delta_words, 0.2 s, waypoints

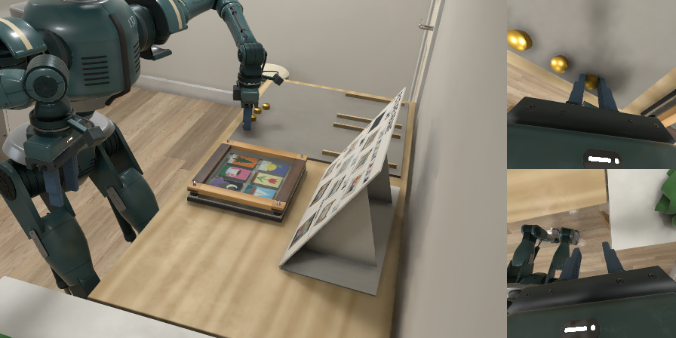R -292 529 787, 2 100 1, -25 2 -97, 40. L 29 682 1425, 0 100 0, 7 0 -100, 23. Base. Camera 1504, 4 51 86, 100 -7 0

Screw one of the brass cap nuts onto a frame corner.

R right 0 cw 1 L up 25 close 23 B500500500
